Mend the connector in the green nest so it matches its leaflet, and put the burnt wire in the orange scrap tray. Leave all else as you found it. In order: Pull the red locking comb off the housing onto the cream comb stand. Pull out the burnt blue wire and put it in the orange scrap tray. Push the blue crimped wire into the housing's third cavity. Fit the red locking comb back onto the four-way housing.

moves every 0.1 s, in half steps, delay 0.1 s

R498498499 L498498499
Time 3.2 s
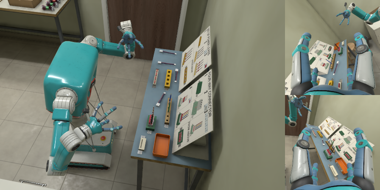C547 R470722419571508570564536432126t500427623i572500623m500572623r428500623e402783385 L491717545516507402402493483126t500573623i573500623m500427623r427500623e483782620

R497494501 L497494501
R497484501e508492502 L497482501e494480520
R496470500e512482504 L496470500e487462532
R496460500e511470506 L496460500501500498500e484452530
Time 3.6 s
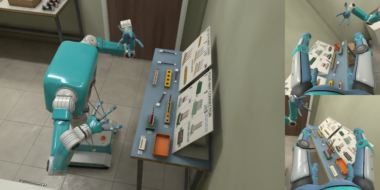C547 R470720419571508570564536432126t500427623i572500623m500572623r428500623e402782385 L490715545516507402402493483126t500573623i573500623m500427623r427500623e483780621

R497452501501500498500e508460502 L496452500e485446524
R497442501e509452500 L497442501e488438523
R497446501e507452499 L497446501e488442518
R500452500e504456502 L498452499e488450514
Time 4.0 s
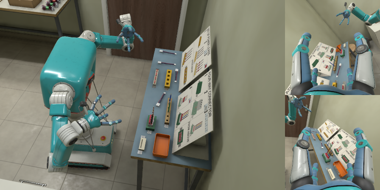C547 R469709419571507570564535432126t500427623i572500623m500572623r428500623e404773386 L490704545517507402402494483126t500573623i573500623m500427623r427500623e480767627

R500458500e501460503 L498458499e487458511
R498456499e501458503 L499456502e487456511
R498456499e501458503 L499456502e487456511
R500456500e501458503 L498454499e488454509
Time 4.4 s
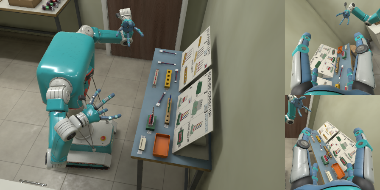C547 R470700419571507570564536432126t500427623i572500623m500572623r428500623e405764386 L490695546517507402402494483126t500573623i573500623m500427623r427500623e477756630

R499454502e502456501 L498454499e490452510
R497458501e502460501 L500458500e490456510
R498460499e501462503 L500462500e489460508
R500456500e504458502 L500458500e491456509
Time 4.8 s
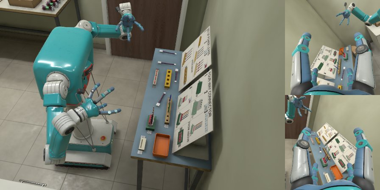C547 R470691419571507570564536432126t500427623i572500623m500572623r428500623e405754386 L490686545517507402402494483126t500573623i573500623m500427623r427500623e475746632

R499456502e502458501 L498456499e490454510
R500460500499500502500e501460503 L498458499e490454510
R500462500e501462503 L500460500e487456511
R500466500e499468506 L500468500e486462513
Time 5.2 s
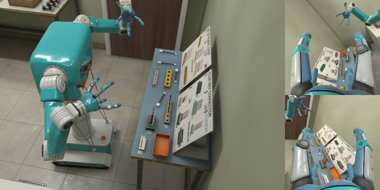C547 R470682419571508570564536432126t500427623i572500623m500572623r428500623e406746387 L490677545517507402402494483126t500573623i573500623m500427623r427500623e473735634

R500478500e499480506 L499478502e487474511
L500490500500502500500e493486510
hold
hold
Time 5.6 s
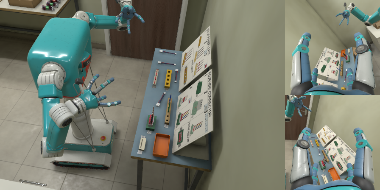C547 R470679419571508570564536432126t500427623i572500623m500572623r428500623e406741388 L491674545516507402402493484126t500573623i573500623m500427623r427500623e471729636

hold
hold
L497496501 B501500499
B509500491
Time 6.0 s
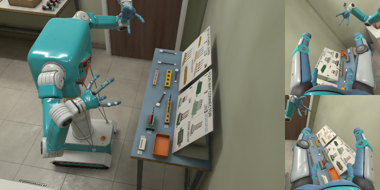C547 R470679419571508570564536432126t500427623i572500623m500572623r428500623e406741388 L491674545516507402402494484126t500573623i573500623m500427623r427500623e471729636

B524500477
R505500498 B538499461
B546499450
L501498498 B549498446
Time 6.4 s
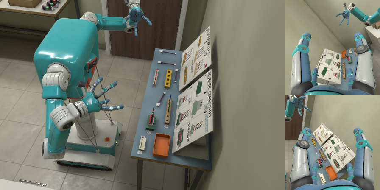C547 R474679412576508565558536427126t500427623i572500623m500572623r428500623e408741386 L504674537509507401401493491126t500573623i573500623m500427623r427500623e486729631

L496496500 B545497455
B535495471
B521495489
L490494506
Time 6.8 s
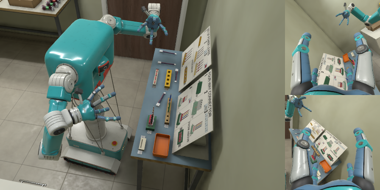C547 R474679401585508553547536419126t500427623i572500623m500572623r428500623e403741385 L522674519494507400400493506126t500573623i573500623m500427623r427500623e520729614

R491494504
hold
L501498498
hold
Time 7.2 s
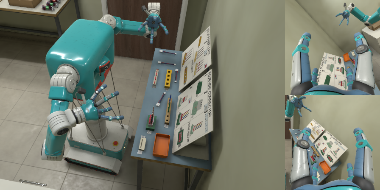C547 R477679402583508555549536420126t500427623i572500623m500572623r428500623e407741384 L522674522496507400400494503126t500573623i573500623m500427623r427500623e520729615

hold
hold
hold
B500500500
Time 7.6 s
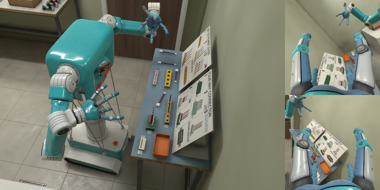C547 R477679402583508555549536421126t500427623i572500623m500572623r428500623e407741384 L522674522496507400400494503126t500573623i573500623m500427623r427500623e520729615

Ri502500499r498500499
Ri509500496r491500496
Ri512500494r488500494
Ri520500488r480500488
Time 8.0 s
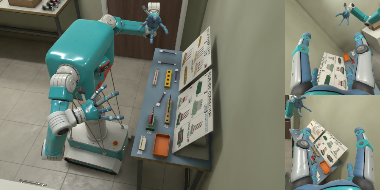C547 R477679402583508555549536421126t500427623i577500622m500572623r423500622e407741384 L522674522496507400400494503126t500573623i573500623m500427623r427500623e520729615

hold
Ri513500491r487500491
hold
hold
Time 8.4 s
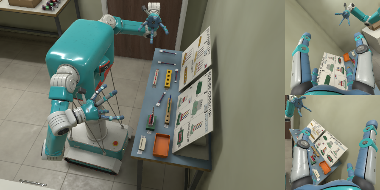C547 R477679402583508555549536421126t500427623i594500611m500572623r406500611e407741384 L522674522496507400400494503126t500573623i573500623m500427623r427500623e520729615

hold
Ri502500498r498500498 Lt500503499i503500499m500497499r497500499
Lt500512494i512500494m500488494r488500494
Lt500523485i523500485m500477485r477500485
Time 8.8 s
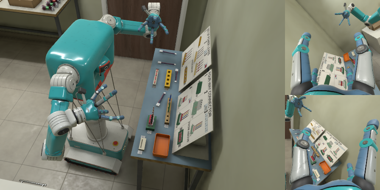C547 R477679402583508555549536421126t500427623i595500610m500572623r405500610e407741384 L522674522496507400400494503126t500574623i574500623m500426623r426500623e520729615

Lt500527480i528500479m500472479r472500479
Lt500521482i523500480m500477480r477500480
hold
Ri503500497r497500497 Lt500505494
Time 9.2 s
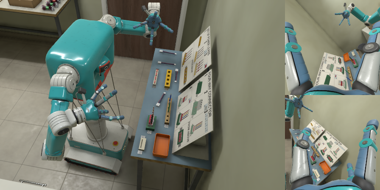C547 R477679402583508555549536421126t500427623i594500610m500572623r406500610e407741384 L522674522496507400400494503126t500602603i602500603m500398603r398500603e520729615

hold
Rt500501500i502500498m500499500r498500498
R512506504498502504500t500509500m500491500 L500504491504502497500
R534518509495504509500t500512500m500488500 L504512475511504492500
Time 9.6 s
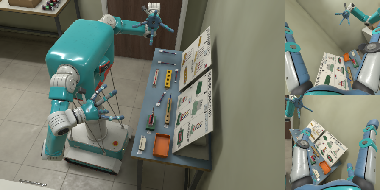C547 R477679402583508555549536420126t500428623i594500610m500572623r406500610e407741384 L522674522496507400400494503126t500605599i604500600m500396600r396500600e520729615

R558532515491506516500t500511500m500489500 L507524458520506488500
R575546520489508521500t500509499m500490499 L505534444526508485500
R582554524489508524500t500507500m500490500 L500542441528510481500
R581558530489510524500t500505500m500489500 L496548444528512481500
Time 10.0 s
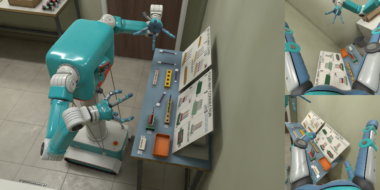C547 R491688405584523550540536416102t500442623i594500611m500558623r406500611e408738383 L523681512492524403400502509126t500605599i604500600m500396600r396500600e523724610

R577560535487510525500t500505500m500488500 L491550450528514481500
R574564540486510526500t500506500m500489500 L487554452528514481500
R568568543485512528500t500507500m500496500 L485556456527514480500
R562570549485512528500t500508500m500495500e541462491 L481558460527516480500
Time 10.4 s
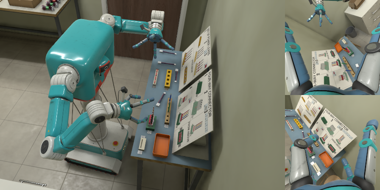C547 R508703413580543541527535410083t500449623i594500611m500545623r406500611e413730380 L521693501487545411403513520126t500605599i604500600m500396600r396500600e527719601

R555572554485514528500t500508500e556468496 L478560465527518480500
R546574559485514528500t500499500m500499500e567476502 L478560470527518480500
R535576562484514530500t500507499i501500499m500483497r499500499e577486510 L477560472526520482500
R526576566483514532500t500504500i502500498m500498500r498500498 L475562475524520481500
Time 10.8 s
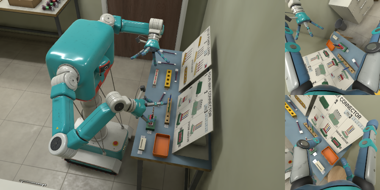C547 R519720424572564527511528405074t500455623i594500611m500542623r406500611e424722379 L517708494484563424409521537126t500605599i604500600m500396600r396500600e528716593

R515576569484514530500t500512498i501500499m500485497r499500499 L473564479524520481500
R502574572484514530500t500501500i503500497m500506501r497500497 L474562481524522481500
R487572570484516530500 L473562483524522481500
R475568571482516529500 L474564486522522480500
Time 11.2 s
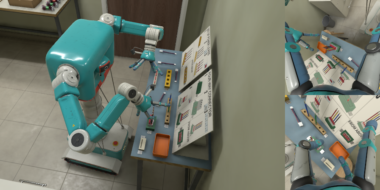C547 R521738439557581511496517402058t500462622i593500611m500534622r407500611e443722384 L511722489483578440420525555126t500605599i604500600m500396600r396500600e528715584

R469560565483514527500i502500498r498500498 L473564490522522480500
R467550557485512524500e562500540 L474564493523522483500e493506462
R470536543488508518500e544486528 L475562496523522483500
R479520527493504512500i502500498r498500498e527484517 L475564496521522482500
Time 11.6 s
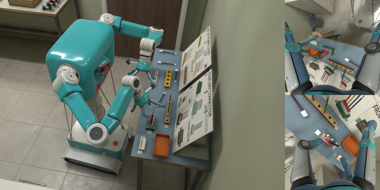C547 R514751451541591496484503401067t500460623i593500612m500540623r407500612e458724393 L506737487485589457434524572126t500605599i604500600m500396600r396500600e528715577

R488508514497502505500i502500498r498500498e514486508 L477564497522524480500
R494504506499502502500e506486501 L476564498524524481500
Ri502500498r498500498e501488498 L478562499521522482500
R499496502502500501500i502500498r498500498 L480562503521522482500
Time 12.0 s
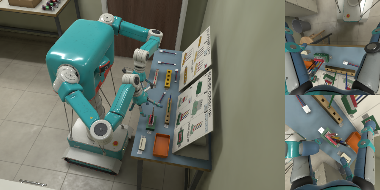C547 R512754454536593492482499402066t500460623i591500613m500540623r409500613e462721395 L502752487493596474451519585126t500605599i604500600m500396600r396500600e526715568

L472566505524524486500
Rt500494500 L468570505526526489500
Rt500491500i504500497r496500497 L465566506528526495500
R499496502500500500500t500492500m500496500 L497496501500500500500
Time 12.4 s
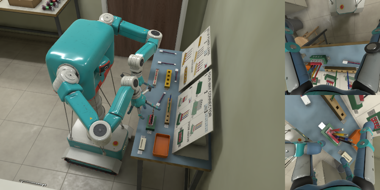C547 R509758453535593490486495401059t500468623i590500614m500540623r410500614e461722394 L502759487505598479460522589126t500605599i604500600m500394597r396500600e525715565

R500494500t500491500 L500490500
R498494499i503500497r497500497
Rt500502500i503500497r497500497
Rt500503500i503500497r497500497
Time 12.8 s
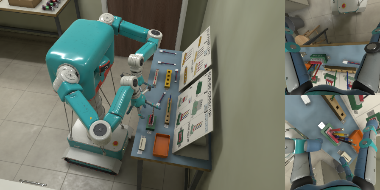C547 R509758453536593489486494401063t500460623i593500611m500537623r407500611e461722394 L503758487505597477458523588126t500605599i604500600m500396600r396500600e525715566

Rt500503500i502500498r498500498 L497498505
Rt500502500 L499494520
L504488539m500498498
Ri502500498r498500498 L506492551505504498500
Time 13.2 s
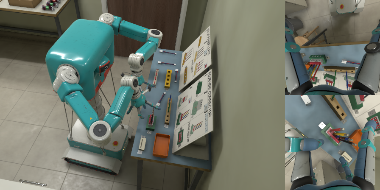C547 R509758453535593490486495401060t500463623i592500612m500536623r408500612e461722394 L503758490504598479459521589126t500605599i604500600m500396600r396500600e525714567

R499496502t500498500i502500498m500503500r498500498 L503502549510508499500m500498497
R504488502503502499500t500496500i502500498m500504500r498500498 L490524531518514501500m500498497e499510502
R511476506508506498500t500496500 L477542508522520501500e489520469
R510474507508506498500t500497500 L472540476518516501500e484514446
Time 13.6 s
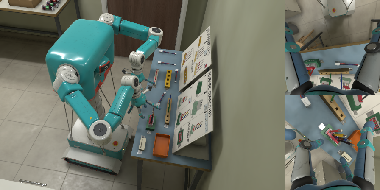C547 R511756454536593491484497401064t500462623i590500613m500539623r410500613e461721394 L502761498503599488466513593126t500605599i604500600m500397601r396500600e527714572

R506480506505504498500 L474524452509508500500m500498497e480506437
R504488502503502499500 L482510454503502499500
L489502469
R499496502 L494500486
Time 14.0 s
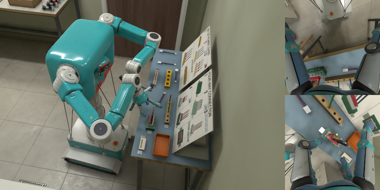C547 R512753454536593494481501402067t500460623i590500614m500540623r410500614e462720395 L498767490503600494472506596126t500605599i604500600m500398602r396500600e523716560

hold
L498496499
L498496499
hold
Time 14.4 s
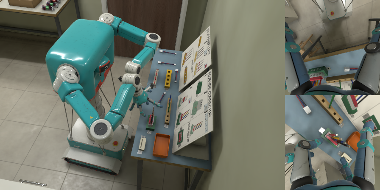C547 R512753454536593494481501402067t500460623i590500614m500540623r410500614e463720395 L497767489503600494471507596126t500605599i604500600m500398602r396500600e522716558

hold
hold
hold
R497496501 L497496501
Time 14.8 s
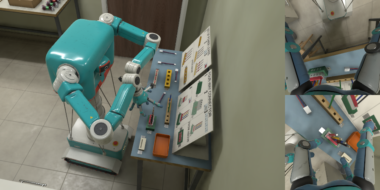C547 R512753454536593494481501402067t500460623i590500614m500540623r410500614e463720395 L497767489503600494471507596126t500605599i604500600m500398602r396500600e522716558

R497494501
R497494501 L497496501
hold
hold
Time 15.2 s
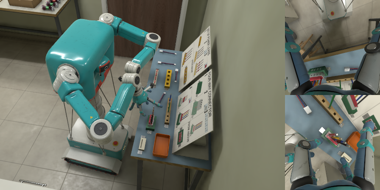C547 R512753455536593494481501402067t500460623i590500614m500540623r410500614e463720395 L497767489503600494471507596126t500605599i604500600m500398602r396500600e522716558

R508516498501500507500 L502508492500492500500
R516534495503498515500 L505520482501482503500
R522546494503498520500 L506534472503474504500
R522546494502500522500 L509540466503468504500
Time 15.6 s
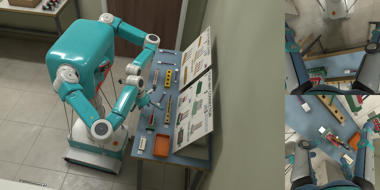C547 R514758454529596495482501402067t500460623i590500614m500540623r410500614e463721396 L498770486502600495463506593126t500605599i604500600m500398602r396500600e521717557

R516536495502500517500 L509542466501466503500
R511520497501498510500 L510540469501468503500
R504508497 L513532475501478503500
L516522483500488500500
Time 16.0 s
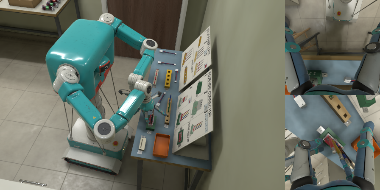C547 R518765453518598496483500402067t500460623i590500614m500540623r410500614e465724398 L501779479500600497442503581126t500605599i604500600m500398602r396500600e517722551

R497498501 L520514493
L521510495500498500500
L514504496
R500498500 L512502499m500495494
